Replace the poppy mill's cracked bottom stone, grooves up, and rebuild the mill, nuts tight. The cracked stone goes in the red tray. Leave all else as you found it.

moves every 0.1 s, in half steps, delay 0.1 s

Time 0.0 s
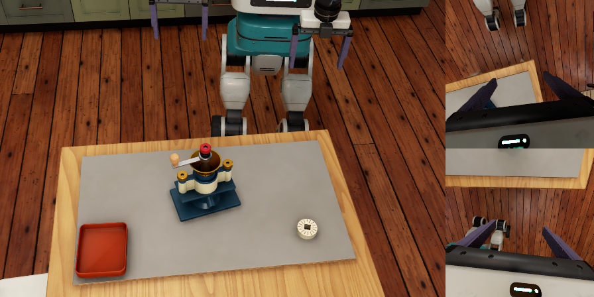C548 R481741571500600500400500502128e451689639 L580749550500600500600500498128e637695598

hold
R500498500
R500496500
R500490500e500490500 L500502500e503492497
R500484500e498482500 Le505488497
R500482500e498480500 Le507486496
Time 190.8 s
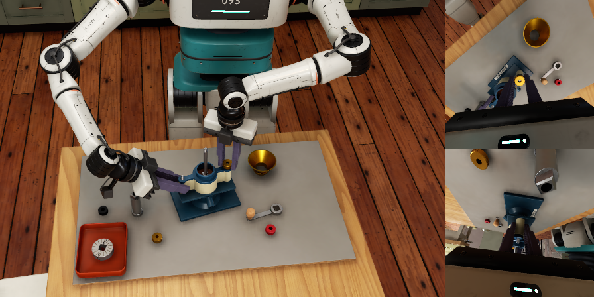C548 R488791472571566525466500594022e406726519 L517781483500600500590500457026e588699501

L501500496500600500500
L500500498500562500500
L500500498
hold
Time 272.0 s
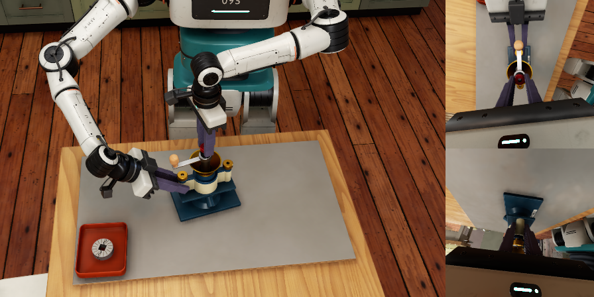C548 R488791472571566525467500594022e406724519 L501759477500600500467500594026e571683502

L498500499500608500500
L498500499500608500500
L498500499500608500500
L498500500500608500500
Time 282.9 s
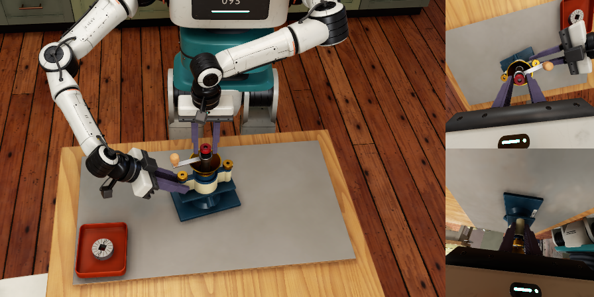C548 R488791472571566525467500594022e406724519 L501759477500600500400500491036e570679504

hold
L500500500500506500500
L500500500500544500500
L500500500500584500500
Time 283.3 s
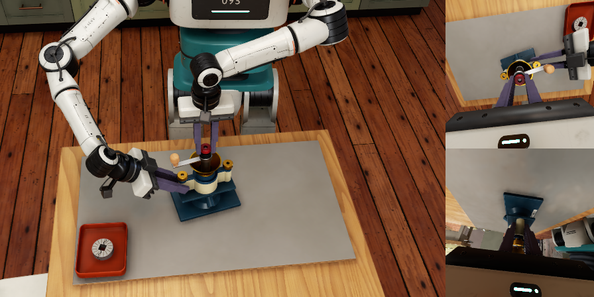C548 R487791472571566525467500594022e406724519 L501759477500600500400500491026e570679504

L500500500500604500500
L500500500500606500500
L500500500500606500500
L500500500500606500500
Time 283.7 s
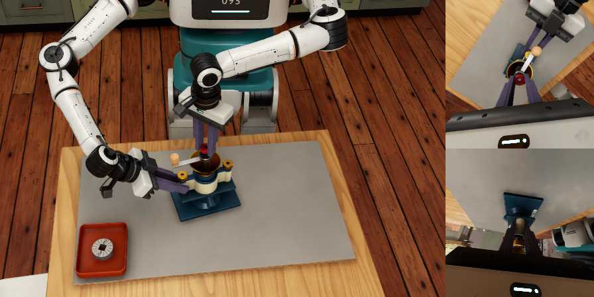C548 R487791472571566525467500594022e406724519 L501759477500600500423500563026e571682503

L500500500500604500500
L500500500500604500500e504506499
L500500500500606500500
L500500500500606500500
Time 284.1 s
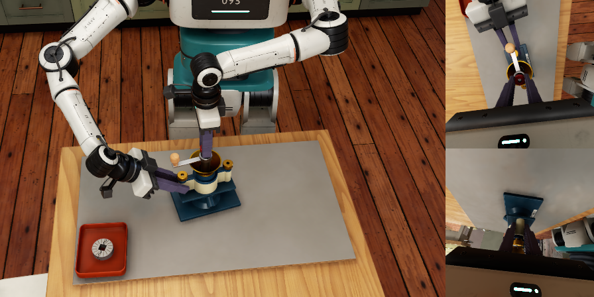C548 R488791472571566525467500594022e406724519 L501760477500600500492500600026e571684502

L500498500500606500500
L500498500500606500500
L500500500500612500500
L500500498498612500500
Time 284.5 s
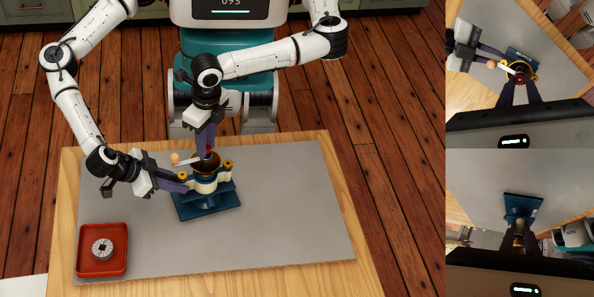C548 R488791472571566525467500594022e406724519 L501760477500600500564500577027e572687502

L500500498500612500500
L500500500500612500500
L500500500498614500500
L500500500500606500500
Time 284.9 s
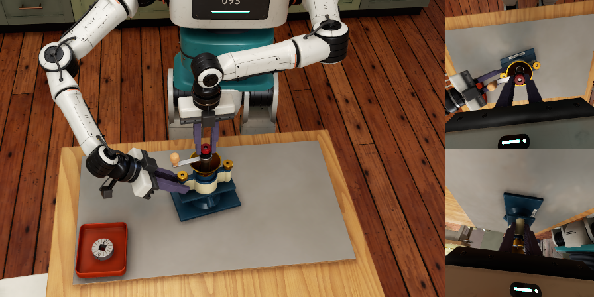C548 R488791472571566525467500594022e406724519 L501760477500600500600500506027e572689501

L500500500500568500500
hold
L500500502
hold
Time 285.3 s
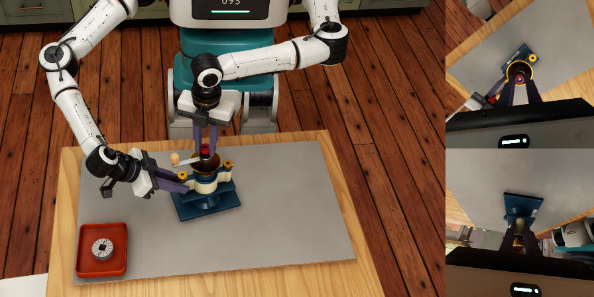C548 R488791472571566525467500594022e406724519 L501760477500600500595500469026e572691501

R498500499500500500514 L500500502500506500514
hold
hold
R500500500500500500500
hold
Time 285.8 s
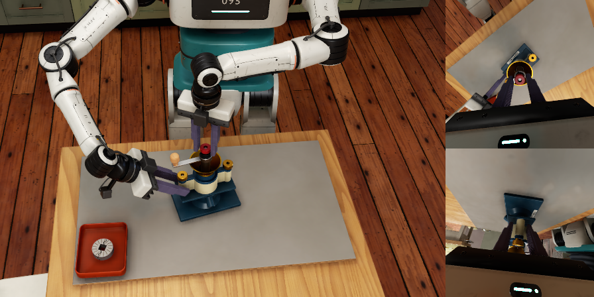C548 R487791472571566524467500595036e406724519 L501760477500600500595500468041e572691501

hold
R499500502 L500498500
R492494500 L500486500
R485484495 L502472501500500500540
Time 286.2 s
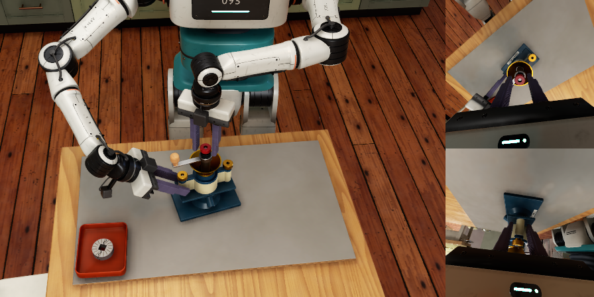C548 R487791472571566525467500595036e406724519 L501759477500600500594500466041e572691501

R471470488 L511458510500500500540
R458462485 L522450524500500500540
R451456483 L542460548500500500540e551468507
R451452483500500500540 L561474570500500500525
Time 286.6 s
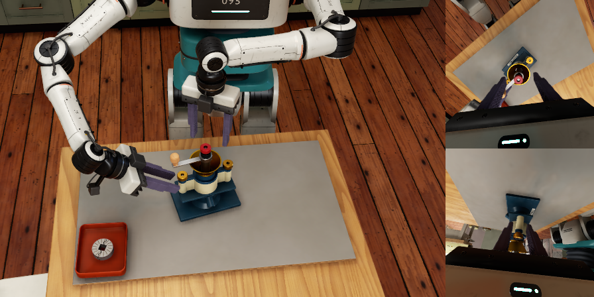C548 R479784470571566524468500595036e404721520 L505750481499600499594500466081e576686502

R453448484500500500540 L575482583
R458444485500500500540 L578484587
R462440486500500500540 L572486582
R469440489500500500538 L561486570
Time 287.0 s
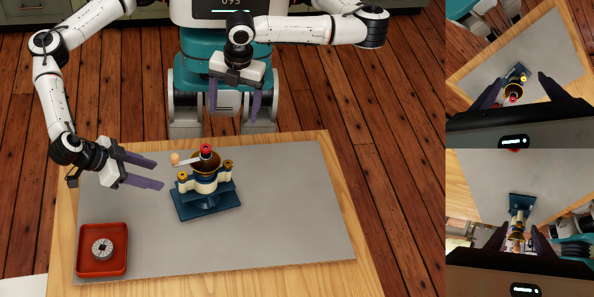C548 R469772466571566524468500595073e401716521 L521746499499600499594500466100e594682505

R480454492 L545490551
R489472496 L528496531
R495488497 L513498513
hold
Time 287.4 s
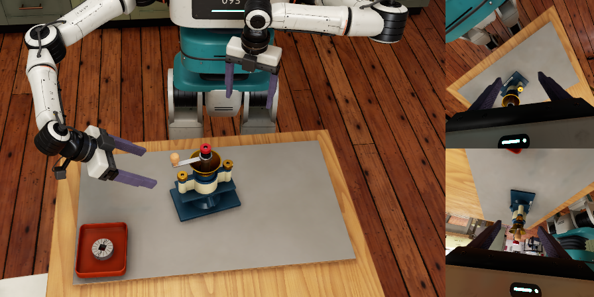C548 R465763465571566524468500595100e400712521 L529744508499600499594500466100e605680509

hold
R500500502
hold
R500500500
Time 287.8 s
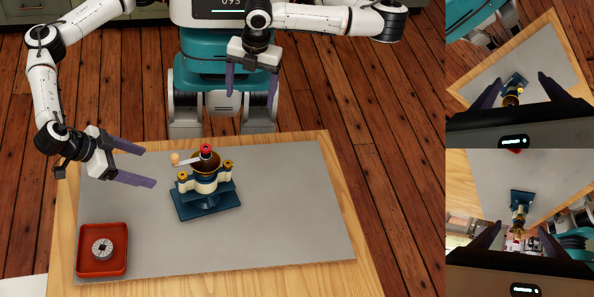C548 R465763465571566524468500595100e400712521 L530744508500600499594500466100e605680509

hold
hold
hold
hold
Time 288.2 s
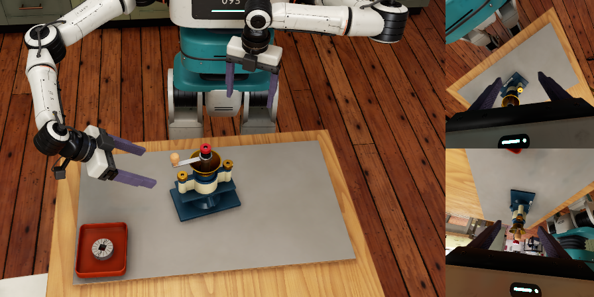C548 R465763465571566524468500595100e400712521 L530744508500600500594500466100e605680509

hold
hold
hold
hold
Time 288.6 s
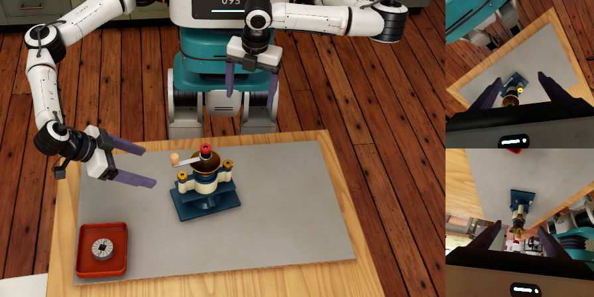C548 R465763465571566524468500595100e400712521 L530744508500600500594500466100e605680509

done
